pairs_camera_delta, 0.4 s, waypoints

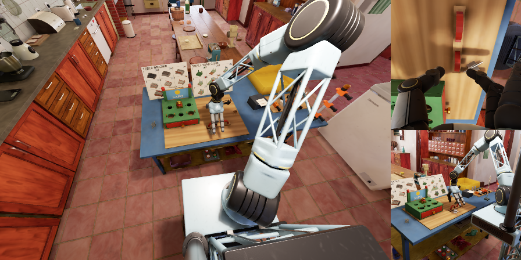R 133 -85 979, 0 58 81, 18 80 -57, 50, tips 0 -38 176, 30 125 157, 0 36 178, -30 125 157. Base. Camera 860, 0 -57 -82

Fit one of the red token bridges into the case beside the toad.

position x=+5 y=+8 z=+7 rotation rx=-0.2 ry=-0.1 rz=-0.9 grip=-1 thumb thumb_x=+0 thumb_y=+0 thumb_z=+0 index index_x=+0 index_y=+1 index_z=+0 middle middle_x=+0 middle_y=+0 middle_z=+0 ring ring_x=+0 ring_y=+0 ring_z=+1 | base forward=+0 left=+0 turn_left=+0.0
